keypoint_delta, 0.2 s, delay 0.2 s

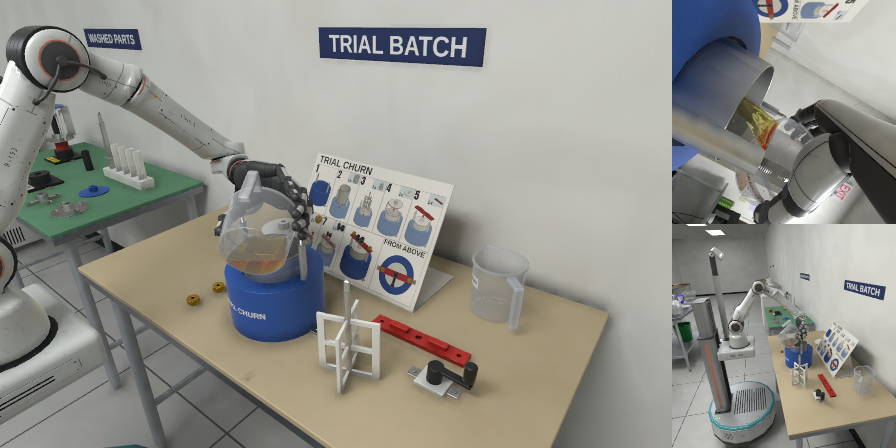R -160 388 780, -9 16 -98, 100 0 -9, 134, tips 23 -10 174, 31 150 175, 7 141 179, -18 142 173, -39 140 150. Base. Camera 641, -1 44 90, 100 3 0

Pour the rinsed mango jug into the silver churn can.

R500509506515474495485473498t495515502i498480505m500484500r500500500l500502499 B500500500
